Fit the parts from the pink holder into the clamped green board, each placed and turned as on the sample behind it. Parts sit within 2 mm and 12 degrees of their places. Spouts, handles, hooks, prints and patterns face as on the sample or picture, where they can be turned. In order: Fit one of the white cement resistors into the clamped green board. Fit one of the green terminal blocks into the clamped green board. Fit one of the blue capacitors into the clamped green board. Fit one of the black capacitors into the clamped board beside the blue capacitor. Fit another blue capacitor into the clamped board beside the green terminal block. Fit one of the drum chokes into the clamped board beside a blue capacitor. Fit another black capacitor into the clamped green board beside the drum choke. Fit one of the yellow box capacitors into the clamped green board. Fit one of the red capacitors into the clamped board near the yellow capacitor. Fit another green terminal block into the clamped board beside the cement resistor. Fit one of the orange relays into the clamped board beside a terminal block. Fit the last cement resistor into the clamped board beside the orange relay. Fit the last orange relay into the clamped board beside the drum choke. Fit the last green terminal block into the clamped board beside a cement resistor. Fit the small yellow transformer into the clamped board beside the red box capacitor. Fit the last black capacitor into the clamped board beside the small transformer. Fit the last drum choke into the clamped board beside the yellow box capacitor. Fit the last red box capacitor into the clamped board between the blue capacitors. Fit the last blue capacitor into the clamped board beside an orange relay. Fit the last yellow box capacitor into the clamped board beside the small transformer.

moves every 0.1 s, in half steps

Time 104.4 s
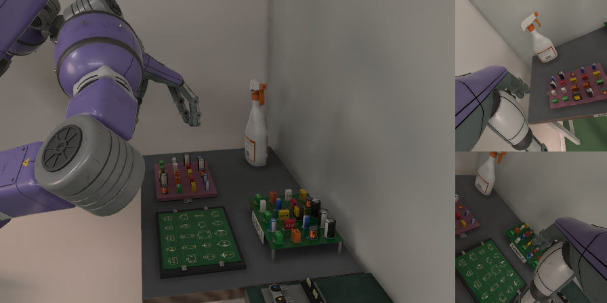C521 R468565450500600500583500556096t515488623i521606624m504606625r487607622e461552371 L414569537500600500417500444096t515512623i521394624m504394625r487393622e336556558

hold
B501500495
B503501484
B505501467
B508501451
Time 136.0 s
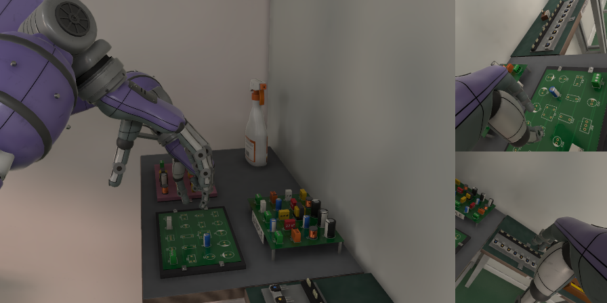C521 R476565394500600500599500517096t515488623i521606624m504606625r487607622e431556329 L478616476501600499413502549014t515474624i515432625m506457574r490460566e416571548

L455496600502504501500
L454500599502504501500
L455500597501504503500
L455500600501504503500
L455500600502506501500
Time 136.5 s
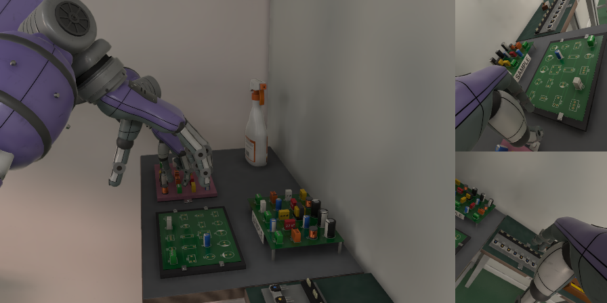C521 R476565394500600500599500517096t515488623i521606624m504606625r487607622e431556329 L466615502501600500415501552014t515474624i515432625m506457574r490460566e390573561

L455502597
L455506597501504503500
L460508586501504503500
L466512574
L479514548502502501500
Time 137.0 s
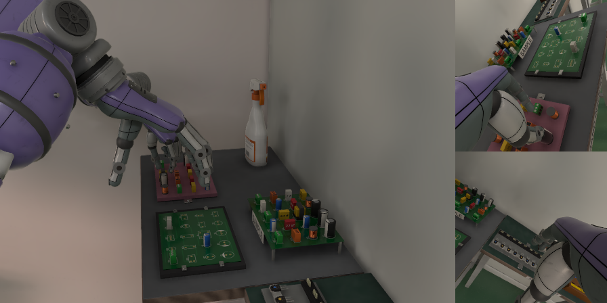C521 R476565394500600500599500517096t515488623i521606624m504606625r487607622e431556329 L456617524500600500416500555014t515474624i515432625m506457574r490460566e369575563

L489510526
L496506509
hold
hold
hold
L500508500
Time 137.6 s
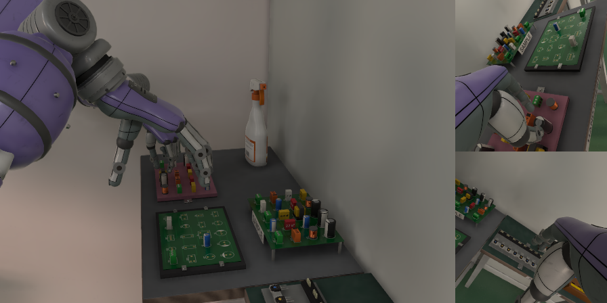C521 R476565394500600500599500517096t515488623i521606624m504606625r487607622e431556329 L455618526499600500417499555014t515474624i515432625m506457574r490460566e366575563

L500518500
L499522502
L500520500
L500518500
L500514500t500499500i500502500
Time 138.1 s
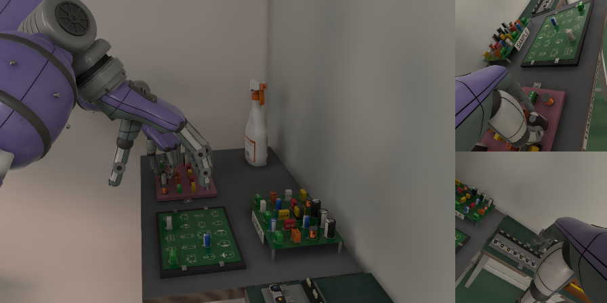C521 R476565394500600500599500517096t515488623i521606624m504606625r487607622e431556329 L455624526499600500417499555014t515474624i515432625m506457574r490460566e366576563

L502508501t500496500i500504500
L500504500i500504500
L500502500i500504500
Lt500497500i500504500
Lt500502500i500505500
Lt501497499i501505498
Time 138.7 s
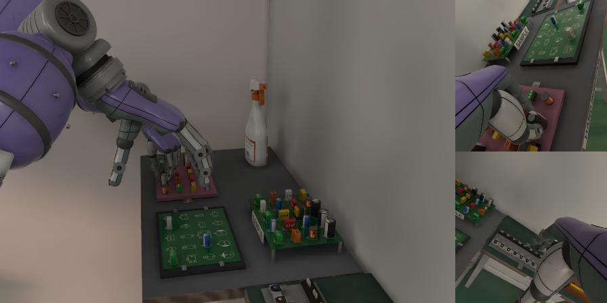C521 R476565394500600500599500517096t515488623i521606624m504606625r487607622e431556329 L455624526499600500417499555008t515470624i515437626m506457574r490460566e366576563

L500498500t501488497i502512496m500500498r500500498
L500488500t502479493i503519492m500500497r500500497
L500474500t502478493i503519493m500500497
L500458500i504520492m500500497r500500497
L502450497m500500497r500500497
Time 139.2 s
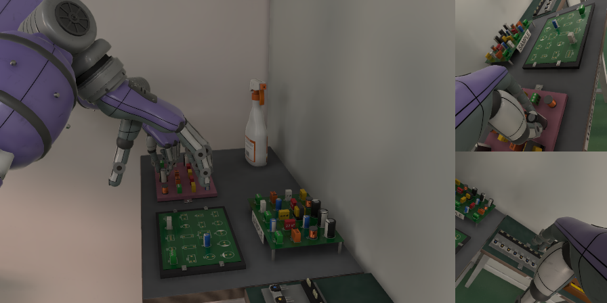C521 R476565394500600500599500517096t515488623i521606624m504606625r487607622e431556329 L455620526499600500417499555006t515468624i516438625m507457571r490460562e366575563

L510454485m500500497
L519464469m500500497r500499497
L533476445e556490500
L546486422m500500497r500499497e578486496
L556492408e594484490
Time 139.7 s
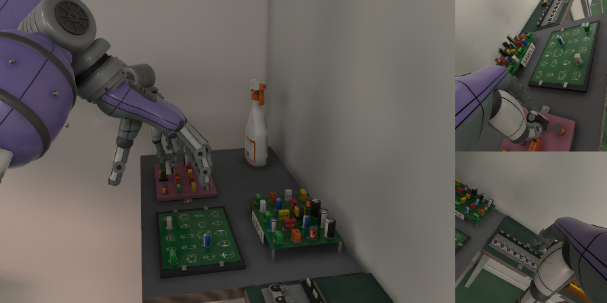C521 R476564394500600500599500517096t515488623i521606624m504606625r487607622e431555328 L461611515499600500417499555006t515468624i518438625m507457566r490459558e377573563

L557498403t503479493m500500497r500499498e599490483
L557498403e600486474
L558500402
L558500402t504480493m500499499r500499499
L558502402
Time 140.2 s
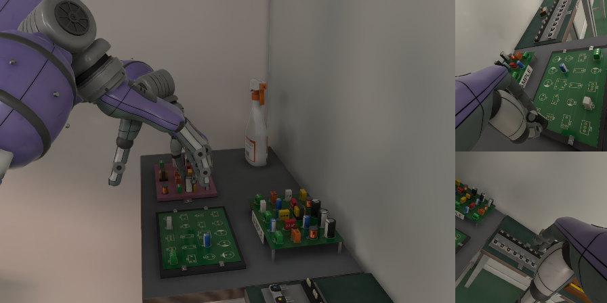C521 R476565394500600500599500517096t515488623i521606624m504606625r487607622e431556329 L477611490499600501417499555006t515468624i518438625m507456563r490457556e404570555

L560500403e596490442
L560500403e591488434
L556504408e581490432
L552508410
L544518426
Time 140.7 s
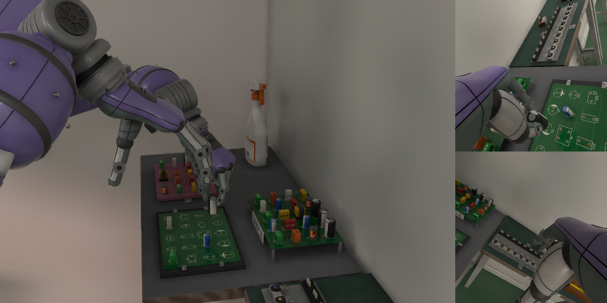C521 R476565394500600500599500517096t515488623i521606624m504606625r487607622e431556329 L492612465499600501417499555006t515468624i518438625m507456563r490457555e427568538

L532522447
L517532475t504479492m500499500
L506538492
L501538498
L500528500
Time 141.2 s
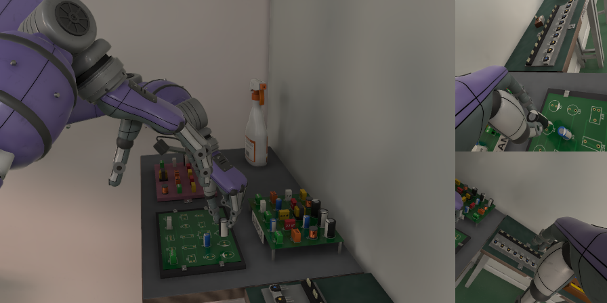C521 R476565394500600500599500517096t515488623i521606624m504606625r487607622e431556329 L496620458499600500417499555006t516468624i518438625m507455563r490457555e433572532

L499516502
hold
L500500500
hold
hold
L501502503500496500500
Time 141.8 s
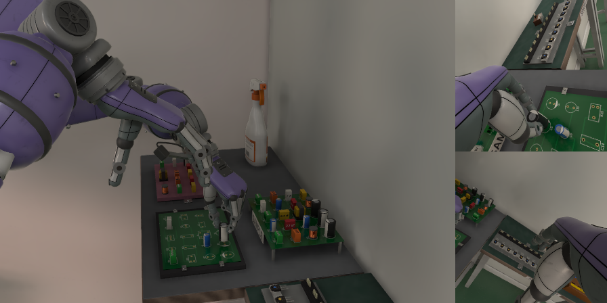C521 R476565394500600500599500517096t515488623i521606624m504606625r487607622e431556329 L496622458499600500416499555006t516468624i518438625m507455563r490457555e433573532

L502506504500492500500e500496500
L501510503500492500500e502498497
L500510500e501500498
L500512500t504480492
L500514500
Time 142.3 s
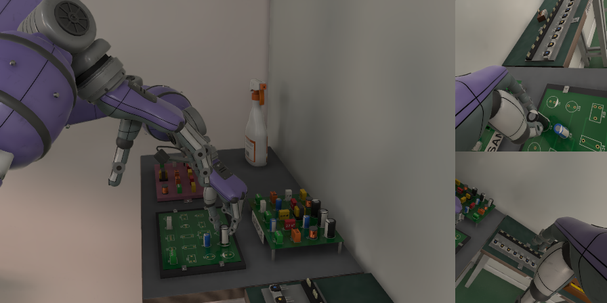C521 R476565394500600500599500517096t515488623i521606624m504606625r487607622e431556329 L497623458500600500414500551006t517468623i518438625m507455563r490457555e433573532

hold
hold
L499514502t504476491i502524490
L498516503t505472489i503528488
L496518502t505471488i503528487
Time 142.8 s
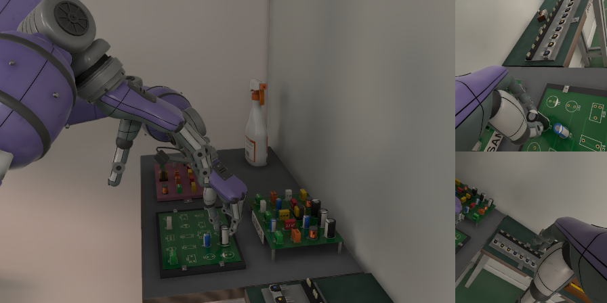C521 R476565394500600500599500517096t515488623i521606624m504606625r487607622e431556329 L497624458500600500414500551006t518468623i517438625m507455563r490457555e433574533

L496522502
hold
hold
hold
L498522503t504464483i507535482
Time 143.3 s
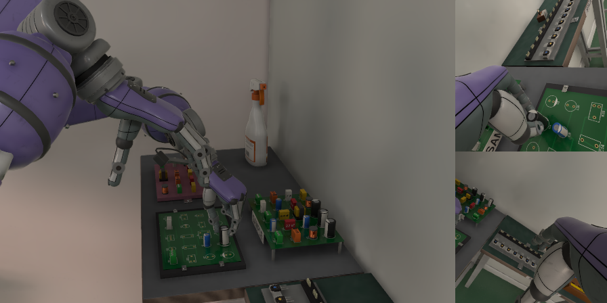C521 R476565394500600500599500517096t515488623i521606624m504606625r487607622e431556329 L496624458501600500414501551006t518468623i515438625m507455563r490457555e433574533

L498526503t504463481i508536480
L497530505t504463481i508537480
L497532505t503463481i508538479
L497536505
L497538505
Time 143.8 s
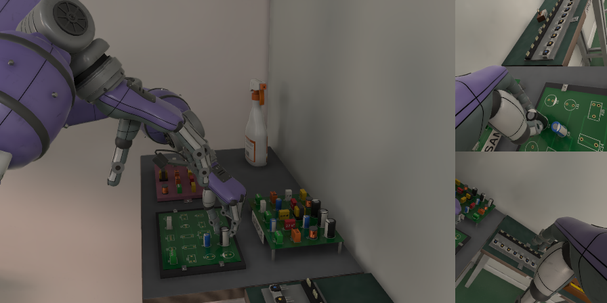C521 R476564394500600500599500517096t515488623i521606624m504606625r487607622e431556329 L496625458501600499414501551005t517466623i515438625m507455563r490457555e432575533

hold
hold
L497534505502506504500
L497534505502512504500
L498534503502514504500
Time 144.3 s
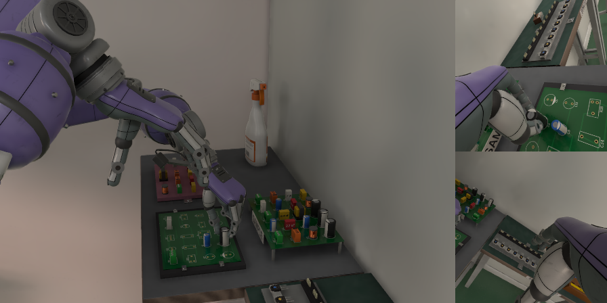C521 R476564394500600500599500517096t515488623i521606624m504606625r487607622e431556329 L496625458502600499416502555005t518466623i515437625m507455563r490457555e432575533

L498532503504512505500t502472488i506531486
L499514502504508505500t500490497i502511497
L498498499t499500500i500499500
L499496497t499501500i500499500
Lt499501500i500499500
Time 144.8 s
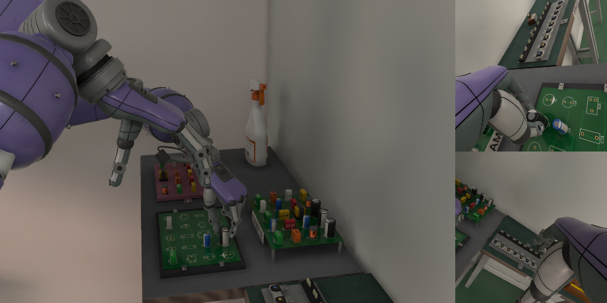C521 R476565394500600500599500517096t515488623i521606624m504606625r487607622e431556329 L496625458499600501420499560009t518469623i515435625m507455563r490457555e433575533

L500498500500502500500t499502500i500499500
Lt499505500i500496500m500500502r500501502
Lt498506501i500495500m500499504r500501505
Li500497500m500501505r500501505
L500500500t498503501m500500506r500501505
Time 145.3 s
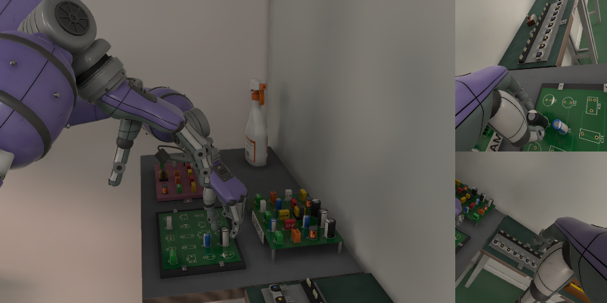C521 R476565394500600500599500517096t515488623i521606624m504606625r487607622e431556329 L496624458500600501420499560017t516475624i515430625m507455567r490458560e433575533

Li500501500m500501504r500501505
L500498500t499497500i500503500m500501506r500502505
L500488500t499495500i500505500e500486500
L499478502t500495500i500505500
L496472512t500495499i500504499
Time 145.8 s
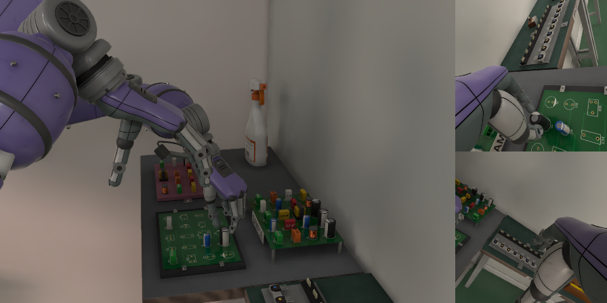C521 R476565394500600500599500517096t515488623i521606624m504606625r487607622e431556329 L496621458500600501420499560010t515471624i515435625m507456574r490460566e433572533

L495472528500498500500t501487497i502512497m500500498r500499498
L491478552t500498499i500503499m499500500r500499500
L485484575498498499500t501494498i501507498m500500498r500500499
L482490592498498499500t500507502i499494502m500500501r500500502e440498558
L481496598m500500501
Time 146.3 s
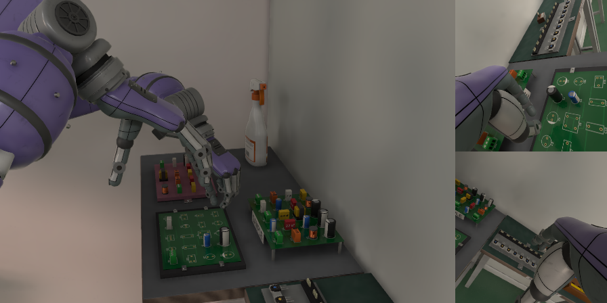C521 R476564394500600500599500517096t515488623i521606624m504606625r487607622e431556329 L493617476501600500419500559003t516466623i516440624m507456573r490460566e423571543

L481498601500496500500t499506502r500500501
L478502602
L480500600498498499500
L480502600498498499500
L480504603500496500500e437502532
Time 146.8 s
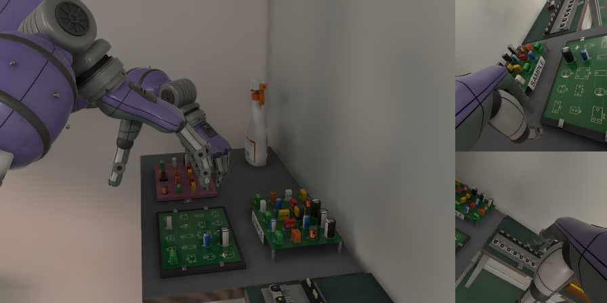C521 R476565394500600500599500517096t515488623i521606624m504606625r487607622e431556329 L487617503502600499418502557009t515470625i515436625m506456574r490460566e406574555

L482506597500496500500
L485508585
L487512571500498500500
L491512545
L496510524
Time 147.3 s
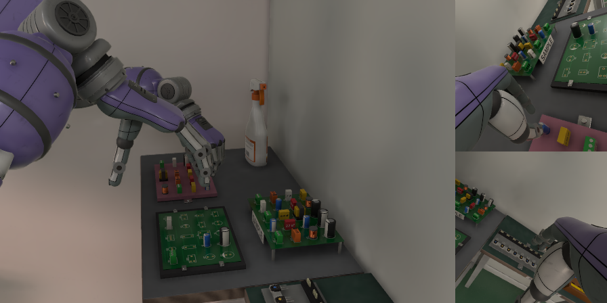C521 R476565394500600500599500517096t515488623i521606624m504606625r487607622e431556329 L484619521502600499417502555009t515470625i515436625m506456574r490460566e394575560

L499506509
hold
hold
L501510498
L501520498
L500526500
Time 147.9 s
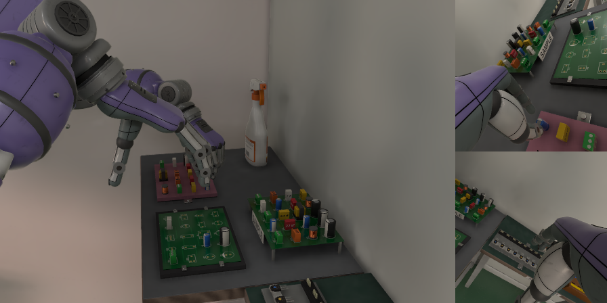C521 R476565394500600500599500517096t515488623i521606624m504606625r487607622e431556329 L484621521502600499417502555009t515470625i515436625m506456574r490460566e394576560

L500524500
L498520499
L500516500t500496500i500503500
L500510500t500493500i500505500
Li500505500
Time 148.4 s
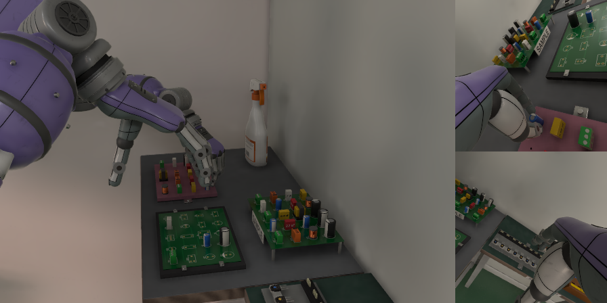C521 R476565394500600500599500517096t515488623i521606624m504606625r487607622e431556329 L484626521502600499417502555006t515469625i515438626m506456574r490460566e394578560

Lt500494500i501506500
Lt501496499i501504499
Lt501490496i502510496m500500498r500500498
L500502500t502483493i503516493m500500497r500500497
Lt502482493i503517493m500500497r500500497
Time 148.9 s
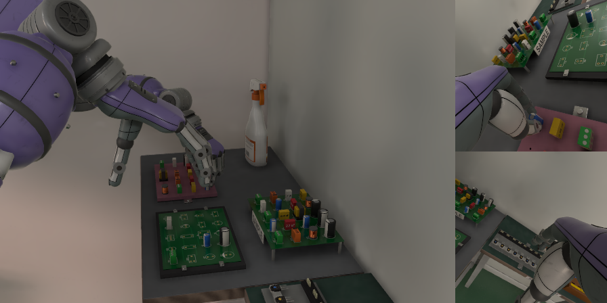C521 R476565394500600500599500517096t515488623i521606624m504606625r487607622e431556329 L484627521502600499417502555001t515464624i516441625m506456572r490460564e394578560

Lm500500497r500500497
L500494500m500500497r500500497
L500482500m500500497r500500497
L500468500m500500497r500500497
L500456500
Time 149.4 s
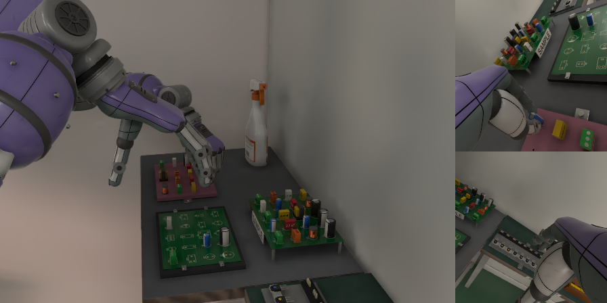C521 R476565394500600500599500517096t515488623i521606624m504606625r487607622e431556329 L484623521502600499417502555000t515464624i517441625m506456568r490460560e394577560

L499454494m500500497r500499497e500480500
L497460483
L492468463t503483494m500500497
L487478438m500499498r500499499
L483486415
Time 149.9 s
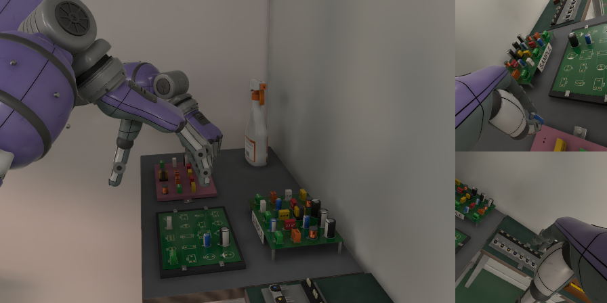C521 R476565394500600500599500517096t515488623i521606624m504606625r487607622e431556329 L482614514502600499417502555000t515464624i517441625m506456564r490458557e395573559

L481494404
L480498399e533488487
L478498395
L478500395
L477500396
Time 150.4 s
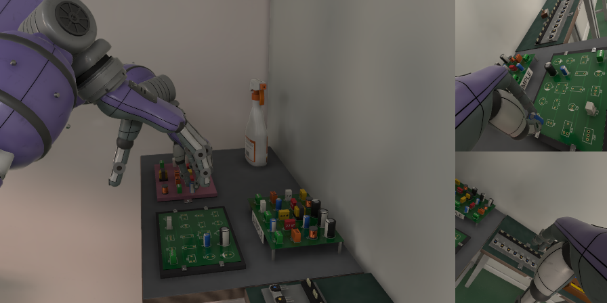C521 R476565394500600500599500517096t515488623i521606624m504606625r487607622e431556329 L477613490502600499417502555001t515464624i517441625m506455563r490458556e405571555

L478502398
L478502398e561484462
L479504400
L479506403
L484514418
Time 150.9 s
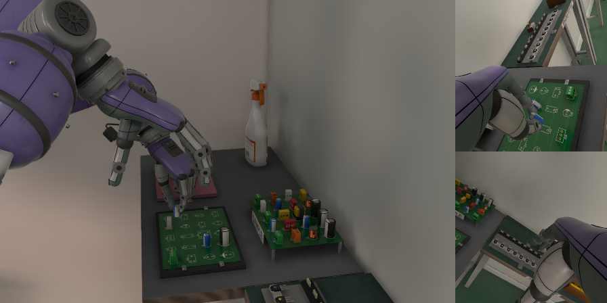C521 R476565394500600500599500517096t515488623i521606624m504606625r487607622e431556329 L471614461502600499417502555001t515464624i517441625m506455563r490458556e421569544

L488520440
L491530467
L496538485
L499536497t504483494m500500499r500499499
L502530501e501510498
